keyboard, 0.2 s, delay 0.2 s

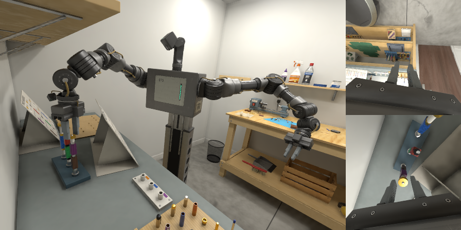R -368 272 558, 0 100 0, 10 0 99, 38. L 635 366 708, -55 74 -38, 51 -7 -86, 22. Base. Camera 1341, 3 28 96, 100 -9 0

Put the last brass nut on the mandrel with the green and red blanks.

R> d7 r8 w28 q1 l1
